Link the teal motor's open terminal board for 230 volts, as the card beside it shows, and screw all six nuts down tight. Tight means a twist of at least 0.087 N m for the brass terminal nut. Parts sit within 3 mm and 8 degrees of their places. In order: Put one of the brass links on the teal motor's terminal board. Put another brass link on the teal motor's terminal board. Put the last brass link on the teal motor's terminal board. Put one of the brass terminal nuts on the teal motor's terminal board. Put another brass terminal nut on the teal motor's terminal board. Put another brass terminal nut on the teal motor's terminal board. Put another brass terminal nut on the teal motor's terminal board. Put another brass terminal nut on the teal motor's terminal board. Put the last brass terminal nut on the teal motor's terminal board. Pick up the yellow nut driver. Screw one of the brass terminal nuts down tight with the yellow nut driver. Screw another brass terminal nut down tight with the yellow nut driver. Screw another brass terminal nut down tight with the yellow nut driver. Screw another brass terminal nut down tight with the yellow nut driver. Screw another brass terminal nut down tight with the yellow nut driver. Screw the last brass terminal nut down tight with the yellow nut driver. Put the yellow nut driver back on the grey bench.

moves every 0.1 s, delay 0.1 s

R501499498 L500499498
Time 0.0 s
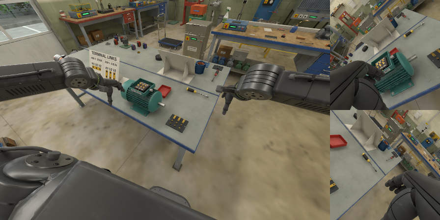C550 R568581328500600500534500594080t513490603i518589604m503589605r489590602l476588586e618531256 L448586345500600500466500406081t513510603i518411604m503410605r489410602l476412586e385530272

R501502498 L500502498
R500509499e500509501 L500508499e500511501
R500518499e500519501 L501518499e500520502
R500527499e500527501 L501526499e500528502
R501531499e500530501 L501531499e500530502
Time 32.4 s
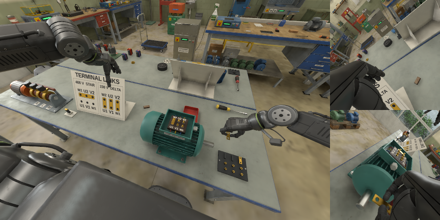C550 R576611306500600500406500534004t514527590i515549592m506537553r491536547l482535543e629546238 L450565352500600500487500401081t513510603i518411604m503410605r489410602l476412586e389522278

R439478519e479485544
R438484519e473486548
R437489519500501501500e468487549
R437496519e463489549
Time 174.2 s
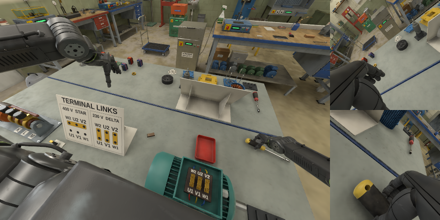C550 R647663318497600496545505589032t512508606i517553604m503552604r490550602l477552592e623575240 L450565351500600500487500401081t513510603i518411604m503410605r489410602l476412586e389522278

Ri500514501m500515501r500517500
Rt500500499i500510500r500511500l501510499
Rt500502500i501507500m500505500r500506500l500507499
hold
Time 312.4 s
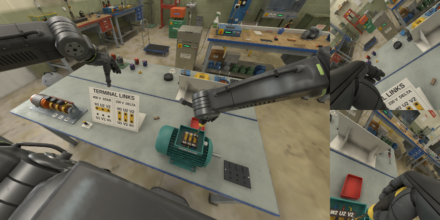C550 R547596320500600500570500572020t513521604i518553605m503557605r489550602l477552592e586508273 L450565351500600500487500401081t513510603i518411604m503410605r489410602l476412586e390522278

R495495493500443501500e538499475
R495497492500437501500e549512473
R495498491500435501500e552522472
R495499492500435501500e549529474
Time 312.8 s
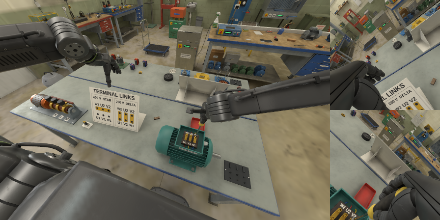C550 R545595318500600499520501598020t513521604i518553605m503557605r489550602l477552592e597508266 L450565351500600500487500401081t513510603i518411604m503410605r489410602l476412586e390522278

R495499493501440501500e534522479
R496498495501446501500e517509487
R496497496501451501500e514513493
R496497497501452501500e521536498
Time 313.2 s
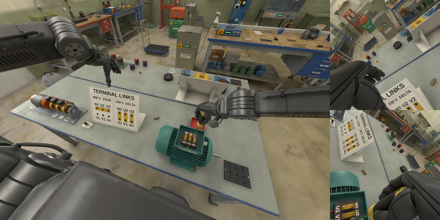C550 R543594316501600498451502587020t513521604i518553605m503557605r489550602l477552592e609514259 L450565351500600500487500401081t513510603i518411604m503410605r489410602l476412586e389522278

R496498496501451502500e523553502
R498499495500447502500
R498499495499442502500
R496498495499437501500
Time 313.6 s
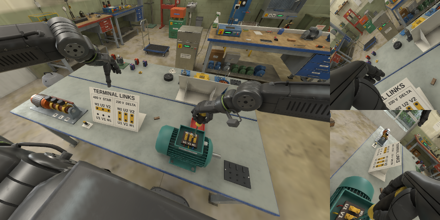C550 R542594316502600499415502553020t513521604i518553605m503557605r489550602l477552592e616528259 L450565351500600500487500401081t513510603i518411604m503410605r489410602l476412586e390522278

R494498495499435501500e478527532
R494497495499447502500e477514528
R496498496499468502500t502526490m502485493r500497499
hold
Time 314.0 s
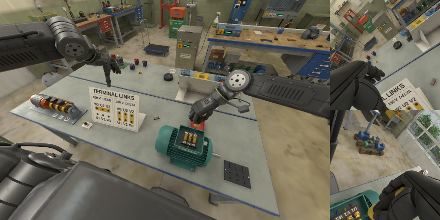C550 R541593314501600500403501476020t513521604i518553605m503557605r489550602l477552592e611539268 L450565351500600500487500401081t513510603i518411604m503410605r489410602l476412586e389522278

hold
R502499498i499489496m500486494r500499500
hold
hold
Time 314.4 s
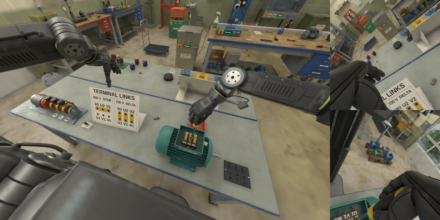C550 R540594314500600499406500465021t513521604i518553605m505557605r489549602l477552592e609540270 L450565351500600500487500401081t513510603i518411604m503410605r489410602l476412586e390522278

R505499501
R512499504
R520499507
R523499509
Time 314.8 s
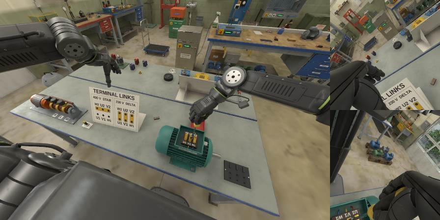C550 R541594314500600499406500465021t513521604i518553605m504557605r489550602l477552592e609540269 L450565351500600500487500401081t513510603i518411604m503410605r489410602l476412586e390522278

R520500507
hold
hold
hold
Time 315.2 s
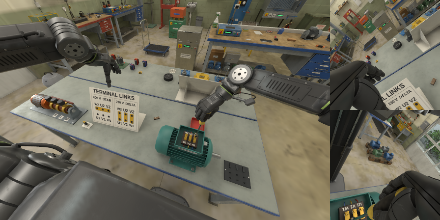C550 R548594318500600499406500465021t513521604i518553605m504557605r489550602l477552592e610541268 L450565351500600500487500401081t513510603i518411604m503410605r489410602l476412586e389522278

hold
R502499498
R510504497502500505500
R517509496503500509500
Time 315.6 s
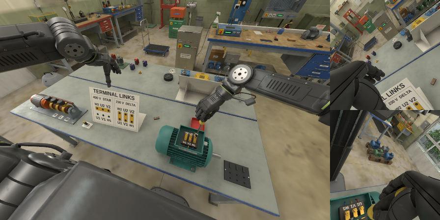C550 R548594318500600499406500465021t513521604i518553605m504557605r489550602l477552592e611541268 L450565351500600500487500401081t513510603i518411604m503410605r489410602l476412586e390522278

R518512495503500511500e514515486
R515511496502500509500
R508509497
R503506498500503502500
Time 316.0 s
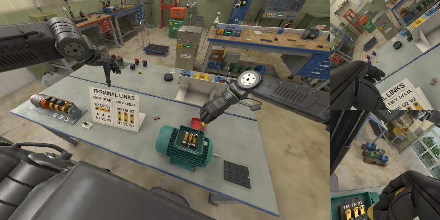C550 R553597317491600502407492465021t513521604i518553605m504557605r489550602l477552592e615545264 L450565351500600500487500401081t513510603i518411604m503410605r489410602l476412586e389522278

R498503499497519500500
R495501499495535500500
R496501498496533501500e513496482
Re507496490
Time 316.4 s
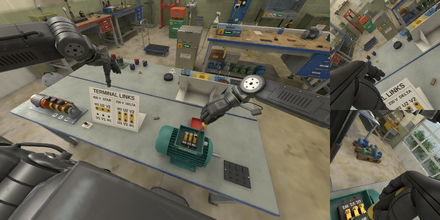C550 R553598317489599502402489482020t513521604i518552605m504556604r489550602l477552592e618546260 L450565351500600500487500401081t513510603i518411604m503410605r489410602l476412586e390522278

hold
hold
hold
R499501499498519500500
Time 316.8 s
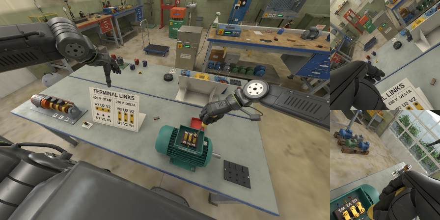C550 R552599317488599502401488499020t513521604i518552605m504557604r489550602l477552592e619545258 L450565352500600500487500401081t513510603i518411604m503410605r489410602l476412586e389522278

R498501499496536500500
R499501498496534501500e508486485
R499501497498520502500
hold
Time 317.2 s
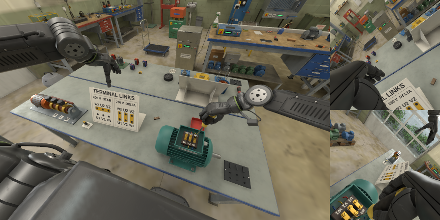C550 R552599317489599502405489528020t513521604i518552605m504557604r489550602l477552592e622542253 L450565351500600500487500401081t513510603i518411604m503410605r489410602l476412586e390522278

hold
hold
hold
hold
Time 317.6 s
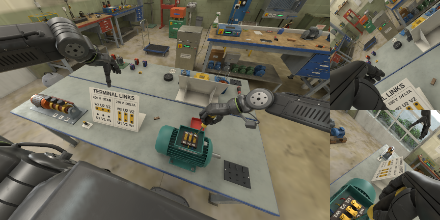C550 R552599317488599502407488534020t513521604i518552605m504557605r489550602l477552592e622541252 L450565351500600500487500401081t513510603i518411604m503410605r489410602l476412586e389522278

R494499500498515496500
R489499501496529492500
R485499502496539491500e478446514
R485499501497541492500e476454515
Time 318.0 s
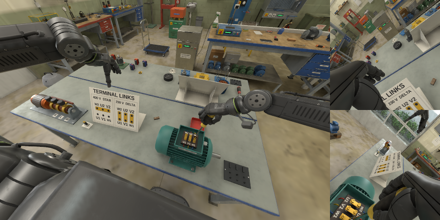C550 R551599317491600502409491541020t513521604i518552605m504557605r489550602l477552592e621535254 L450565351500600500487500401081t513510603i518411604m503410605r489410602l476412586e389522278

R489499500498542495500e483475512
R494499501499542497500
R499499501501532500500t504526491i499491497r500497498
hold
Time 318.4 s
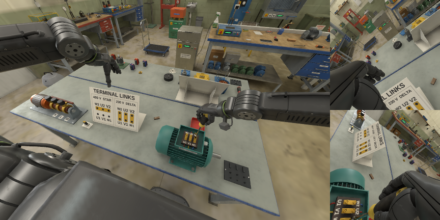C550 R547599318500600499443501582021t510521604i518552604m504557605r489551603l477552592e616524258 L450565351500600500487500401081t513510603i518411604m503410605r489410602l476412586e390522278

R501499499501507500500t507527491r501494498
Rt508527490i499492497r501495498
hold
Rt509528490
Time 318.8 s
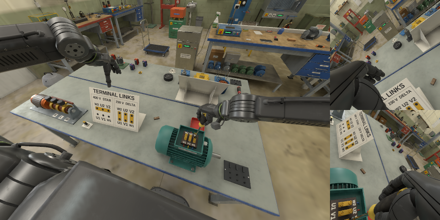C550 R547599318500600500457500590021t509520604i518551604m504557605r489551602l477552592e614525259 L450565351500600500487500401081t513510603i518411604m503410605r489410602l476412586e389522278

R501499499500506500500
R501499499500520500500
R501499500501528500500
R500498500501523500500t509528490
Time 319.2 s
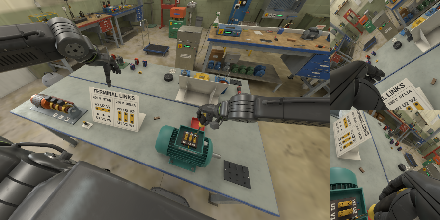C550 R547599318500600499463501593021t510521604i518551604m504557605r489551602l477552592e614526259 L450565351500600500487500401081t513510603i518411604m503410605r489410602l476412586e390522278

hold
hold
Rt511528490
hold
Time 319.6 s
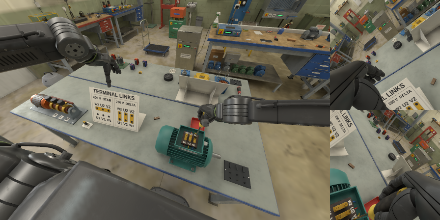C550 R547599319500600500482500598021t509520604i518551604m505557605r489551602l477552592e613527261 L450565351500600500487500401081t513510603i518411604m503410605r489410602l476412586e390522278

R501499498500498500500e500497499
R501499498500488500500e503495494
R501499498500480500500t512528489
R502499497501476500500
